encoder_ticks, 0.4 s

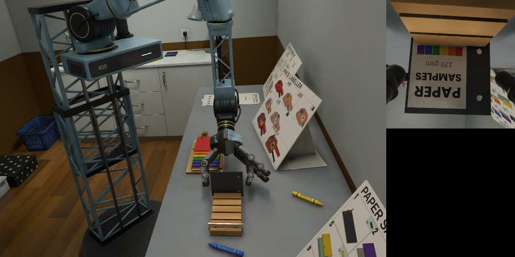R joints -19 68 5 113 -109 58 90, 678 30 69, 51 -62 -59, 77 63 1, 114, tips 0 -70 176, 30 125 157, 0 68 178, -30 125 157. Torso joints 756. Camera 1268 -627 704, -67 60 -44, 70 71 -9
1835,2822,2100,3331,812,2707,3068,114,0,-70,176,30,125,157,0,68,178,-30,125,157,756

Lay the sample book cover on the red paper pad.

1835,2822,2100,3332,812,2708,3070,100,0,-65,175,30,125,157,0,58,178,-30,125,156,756
